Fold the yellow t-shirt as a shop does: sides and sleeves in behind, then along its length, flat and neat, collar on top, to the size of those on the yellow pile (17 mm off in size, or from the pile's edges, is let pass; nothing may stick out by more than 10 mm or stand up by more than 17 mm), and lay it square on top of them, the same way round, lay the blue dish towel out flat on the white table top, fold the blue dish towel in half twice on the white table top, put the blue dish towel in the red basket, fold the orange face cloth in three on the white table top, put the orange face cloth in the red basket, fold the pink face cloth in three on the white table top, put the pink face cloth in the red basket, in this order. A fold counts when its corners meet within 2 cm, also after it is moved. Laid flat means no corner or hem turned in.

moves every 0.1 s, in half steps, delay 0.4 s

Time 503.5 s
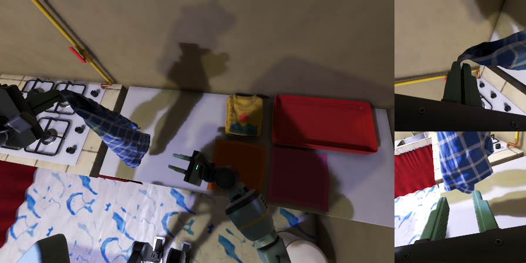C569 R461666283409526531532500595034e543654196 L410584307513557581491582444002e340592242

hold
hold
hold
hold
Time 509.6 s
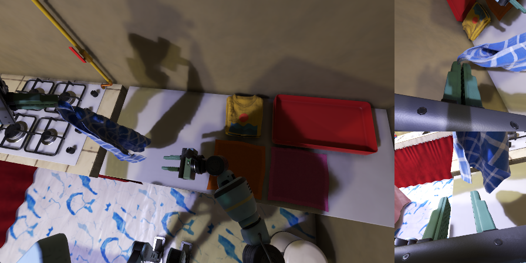C569 R450675283404526510510500599030e533664207 L410586303578557526446582482002e329610250

R493504501 L499500497500514500500
R496502500500498500500 L499500497500506500500
hold
hold
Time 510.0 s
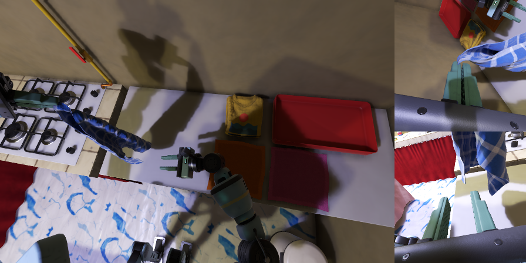C569 R447677284404526506506500600030e530667209 L409586302581557511443582493002e333610251

hold
hold
hold
hold
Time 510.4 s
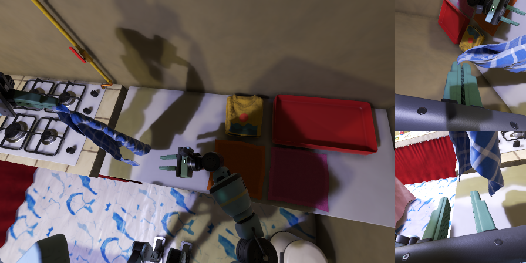C569 R447677284403526505505500600030e529667210 L409586301582557507443582495002e335609251

hold
hold
hold
hold
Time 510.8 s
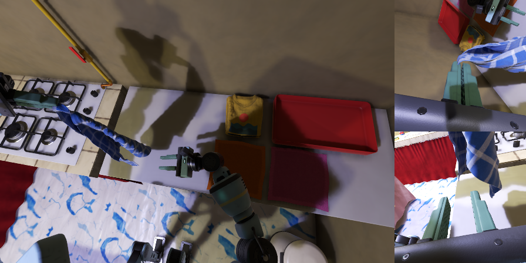C569 R447677284403526505505500600030e529667210 L409586301582557507443582495002e335609251

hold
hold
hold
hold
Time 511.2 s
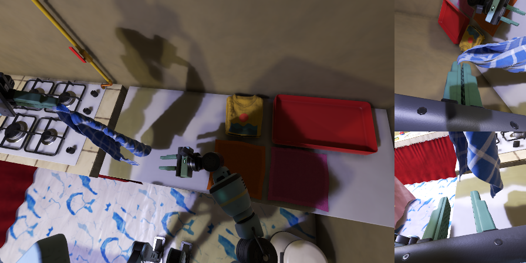C569 R447677284403526505505500600030e529667210 L409586301582557507443582495002e335609251

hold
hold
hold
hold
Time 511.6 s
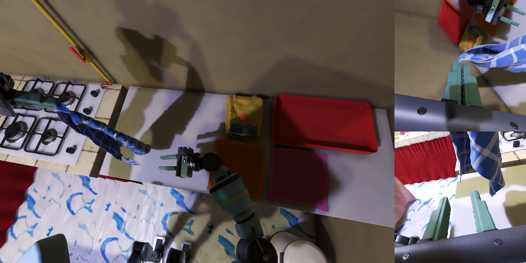C569 R447677284403526505505500600030e529667210 L409586301582557507443582495002e335609251

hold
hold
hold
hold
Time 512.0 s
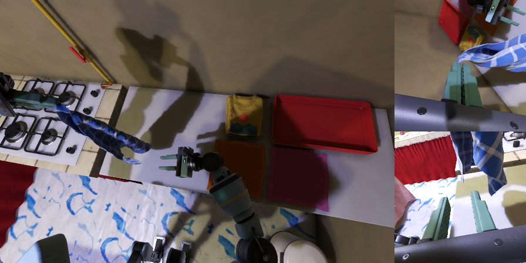C569 R447677284403526505505500600030e529667210 L409586301582557507443582495002e335609251

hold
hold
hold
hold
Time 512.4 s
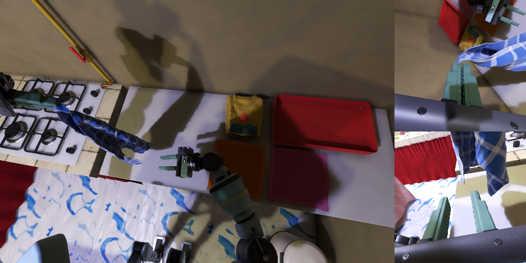C569 R447677284403526505505500600030e529667210 L409586301582557507443582495002e335609251

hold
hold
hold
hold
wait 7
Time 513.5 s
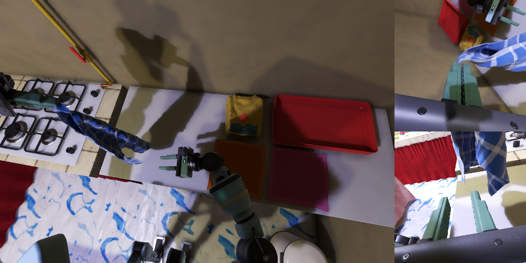C569 R447677284403526505505500600030e529667210 L409586301582557507443582495002e335609251

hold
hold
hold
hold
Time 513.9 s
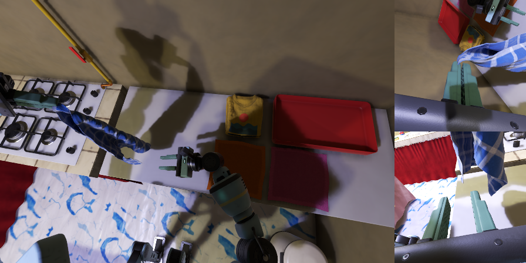C569 R447677284403526505505500600030e529667210 L409586301582557507443582495002e335609251

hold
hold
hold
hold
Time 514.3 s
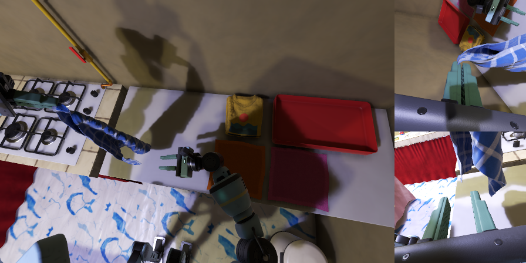C569 R447677284403526505505500600030e529667210 L409586301582557507443582495002e335609251

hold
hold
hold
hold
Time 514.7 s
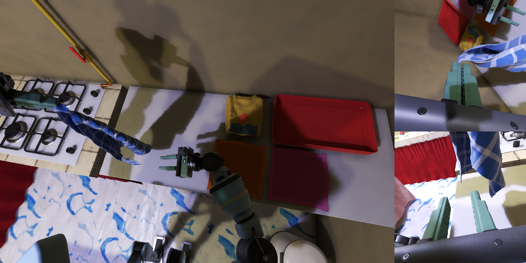C569 R447677284403526505505500600030e529667210 L409586301582557507443582495002e335609251

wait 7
R499496497498504495504
R495490496498508490500
R494484493498514484500
R493482492497516481500
R491480491497518481500
R488482492496518480500
R489480491496518480500
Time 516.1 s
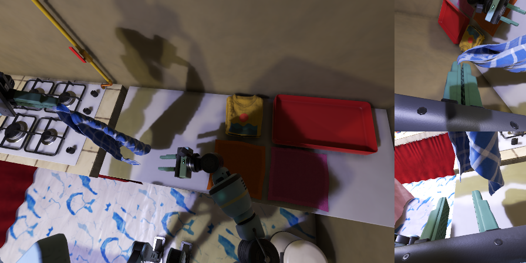C569 R446676283405529507508501600034e531665210 L409586302582557507443582495002e335609251

R489478491497520481500
R487478490498522486500
R483478488497524488500
R482476487497526492500e507444494
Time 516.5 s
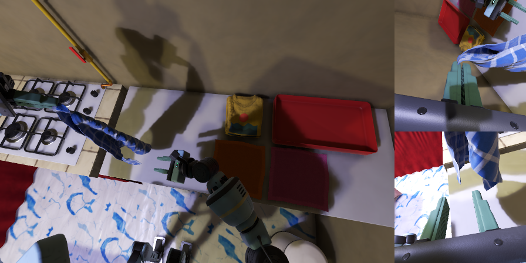C569 R444672282411543518521501598034e535657208 L409586301582557507443582495002e335609251

R482476487498526495500
R482476487497526497500
R482476487499526497500
R480478486500526500500
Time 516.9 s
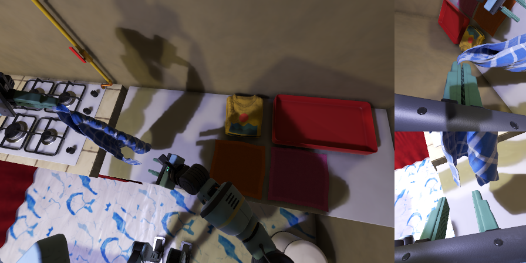C569 R441668280421553531537500593034e537646207 L409586301582557507443582495002e335609251

R479478488500528500500
R478478490501528503500
R477478492503526503500e484480515
R476480494505526504500
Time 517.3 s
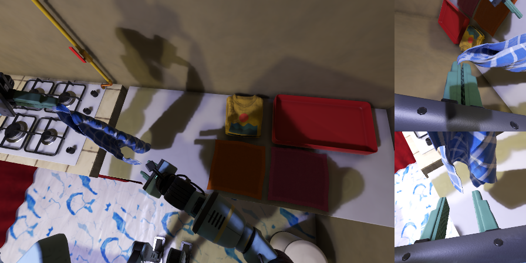C569 R437663277430556545554499584034e537635206 L409586301582557507443582495002e335609251

R474480495508526506500
R474482499509524509500
R475482502513522510500
R474486504515522511500
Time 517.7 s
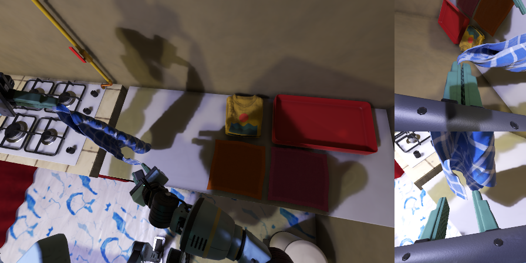C569 R432658275440554559570499572034e534630209 L409586301582557507443582495002e335609251

R472486505515520511500
R472486505515520511500e459512537 L500498500500502500500
R474486504515518511500
R480490504514514508500
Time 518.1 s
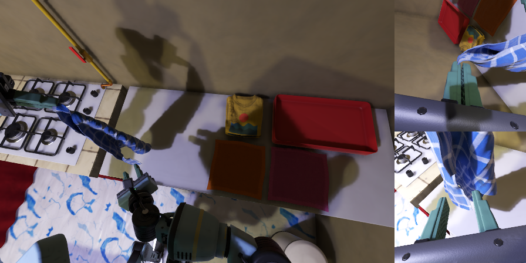C569 R428654274448548571580499560034e529631215 L409586301582557507443582495002e335609251

R486492502510510507500
hold
R498500499502502501500
R500500500
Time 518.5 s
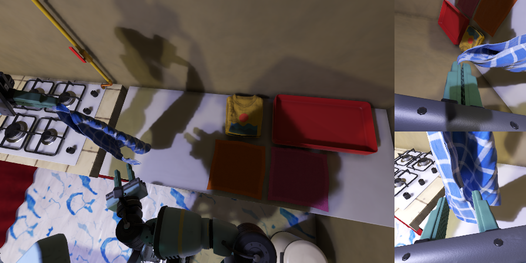C569 R421651275458534584589499545034e521635222 L409586302582557507443582495002e336609251

hold
hold
R498502505
R497504512
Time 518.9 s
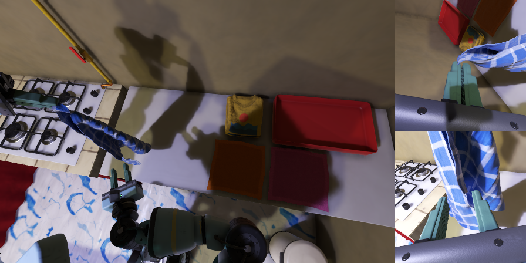C569 R419650276461529587591500541034e518637225 L409586301582557507443582496002e336609251

R494506519
R494508524
R494510524
R494508524
R492508523e489496506 L500500500
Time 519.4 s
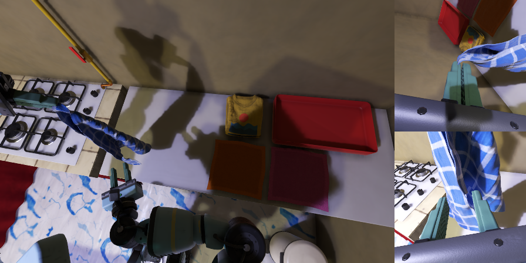C569 R419651277461529587591500541034e517637225 L409586301582557507443582496002e336609251

R492508523e489496506
R494506519e491502505
R497506512
R498500505
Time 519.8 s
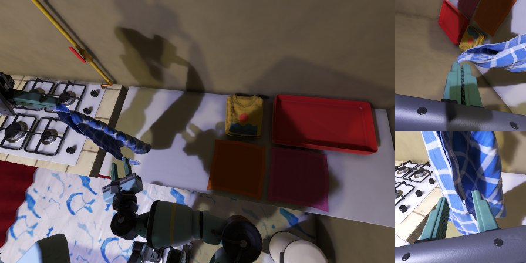C569 R418652281461529587591500541034e515639227 L409586302582557507443582496002e336609251

hold
hold
hold
R500500500500500500494
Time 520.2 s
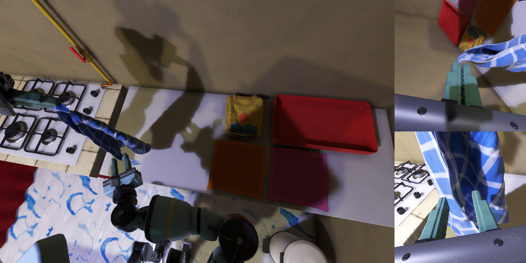C569 R416654286461529587591500541034e514639228 L409586302582557507443582496002e336609251

hold
R500500500500500500494
hold
R500500500500500500494
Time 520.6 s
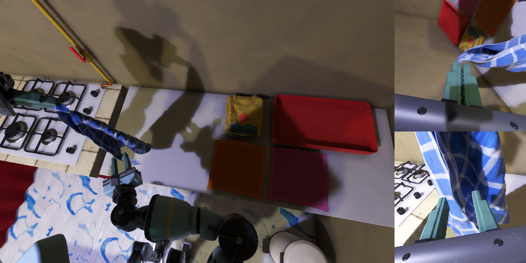C569 R416654286461529587591500541031e513639228 L409586302582557507443582496002e336609251

hold
R500500500500500500494
hold
R500500500500500500497
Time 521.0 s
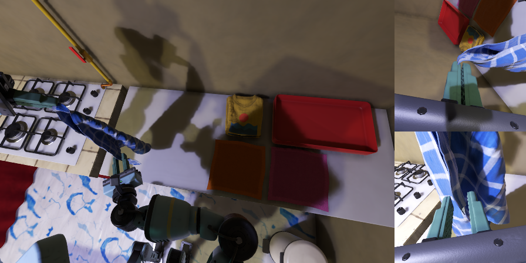C569 R416654286461529587591500541016e513639228 L409586302582557507443582496002e336609251

hold
R500500500500500500497
hold
hold
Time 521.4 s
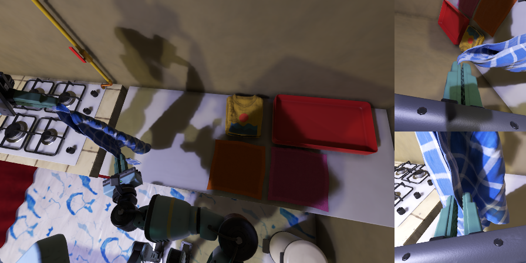C569 R416654286461529587591500541004e513639228 L409586302582557507443582496002e336609251

hold
hold
R500500500500500500504
hold
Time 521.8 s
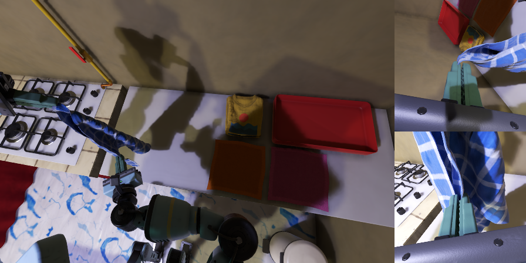C569 R416654286461529587591500541002e513639228 L409586302582557507443582496002e336609251

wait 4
R516496498498498495500 L498502499
R532494497498496490500 L496506498499500502500
R546490495498494486500 L496510498
R556488492496492480500 L497512497501500503500
R562484493495490478500 L495512498501500503500
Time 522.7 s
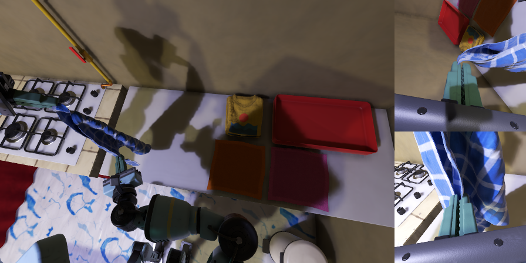C569 R416654286461529587591500541002e513639228 L409586302582557507443582496002e336609251

R562484493495490478500e548456452 L493512497498500504500e495504502
R562484495495492478500e542456451 L493514497e486506498
R561482497495492478500e535458452 L493512497499500502500e488506501
R555480499494492475500 L493510497501500503500e489506500
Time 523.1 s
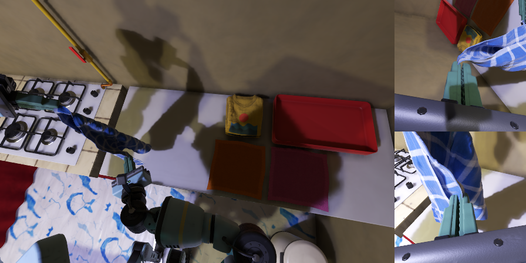C569 R427651285460536584588490546002e522634222 L408588301581558507442581496002e334611252

R551476499494492475500 L495510498501500503500
R545476498494494473500 L495512498501500503500
R539474500496494474500 L495510498499500502500
R537474501494494473500 L495510498498500504500
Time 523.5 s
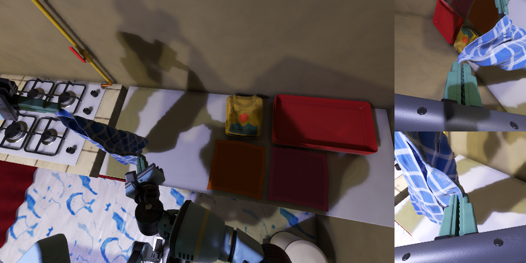C569 R438648283461545581583480551002e531625211 L407591301580560506441580495002e332612252

R537472501494494475500 L496508498
R534472502494494475500 L496508498501500503500
R532472501496494474500 L495510498501500503500
R528470502496494474500 L495510498
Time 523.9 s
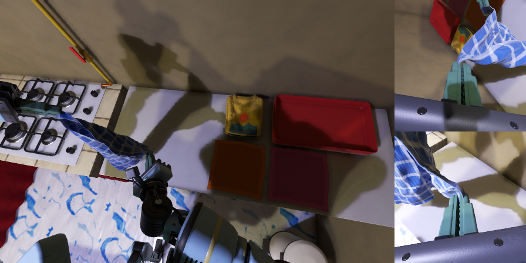C569 R449642283467556576574466557002e534617204 L406593300579561507439579495002e330613252

R527466503494494475500 L494508499499500502500
R524466504491494476500 L496508498498500504500
R524466504493494477500e485484509 L496510498
R522464505494492475500e483488512 L496510498
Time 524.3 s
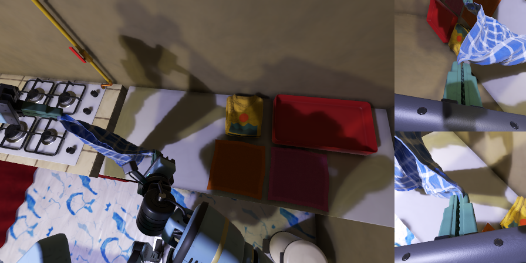C569 R456636283475564572564455562002e534612201 L405595299578563507437578495002e328614252

R520462505491492476500e479488517 L495510498501500503500
R517460506491492476500e478490519 L495508498
R515460505491490476500 L495506498
R515462507490490478500 L495510498499502502500
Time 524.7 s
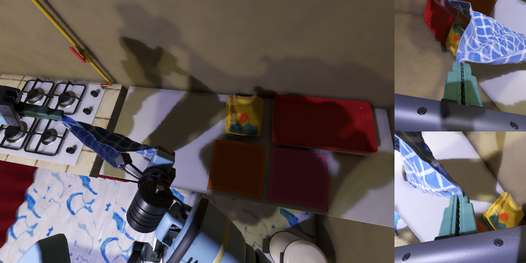C569 R462628284483572567552449568002e531608202 L404597299576564507436577494002e327615252

R514458508490492478500e468480518 L495510498
R512458508490492478500e465486524 L496510498499500502500
R512458508490490478500 L496510498
R512458508490490478500 L495508498499500502500
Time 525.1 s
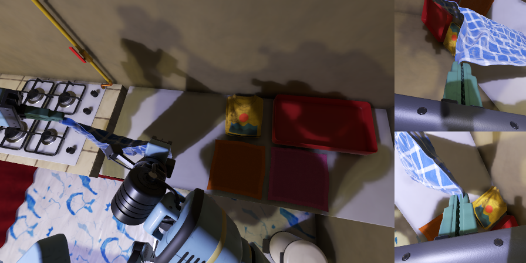C569 R465621284491578562539446574002e526605206 L403599299576565507435576495002e326616252

R510460507490492478500 L495508498
R508466506492494483500 L496506498501500503500
R505476502494496489500 L498504499
R504488500 L499502497
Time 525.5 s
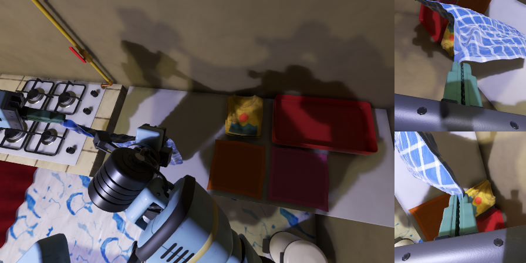C569 R468611286500584554523447582002e519601210 L402601298575566506434575494002e324618252

R503496499499498497500
L500500500
hold
hold
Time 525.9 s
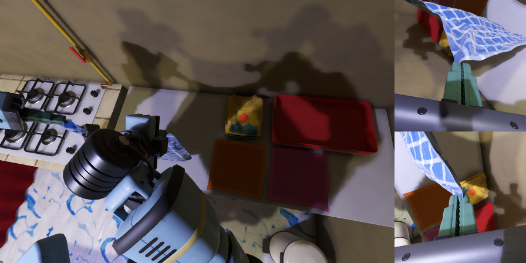C569 R470604287507587549514450586002e511596212 L401602298574567506433574495002e323618252

hold
hold
hold
hold
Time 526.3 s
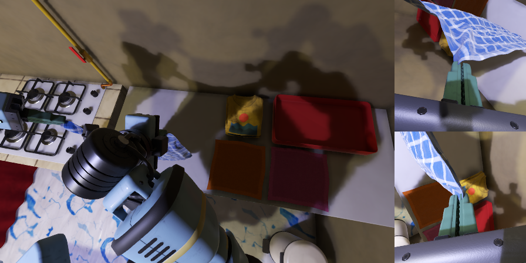C569 R470604287508587549513450586002e511595212 L401602298574567506433574495002e323619252

hold
hold
hold
hold
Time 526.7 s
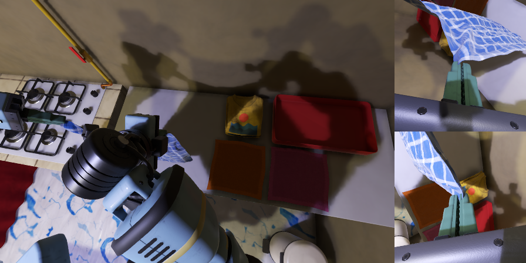C569 R470604287508587549513450586002e511595212 L401602298574567506433574495002e323618252

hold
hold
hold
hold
